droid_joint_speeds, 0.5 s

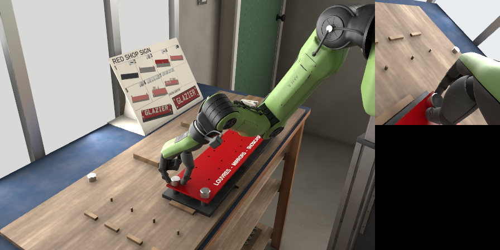R joints 1 28 123 -99 52, 440 -332 67, 0 0 -100, 70 -72 0, 13, tips 16 28 124, 15 68 125, 7 45 69, -10 42 62. Torso joints 739. Base. Camera 834 242 579, -53 -71 -45, -80 59 1

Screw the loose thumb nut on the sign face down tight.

[0.00, 0.00, 0.00, 0.00, 0.00, 1.00, -0.027, 0.023, -0.001, 0.027, -0.022, -0.002, 0.000, 0.000, 0.000, 0.000, 0.000, 0.000, 0.000, 0.000, 0.000, 0.000]
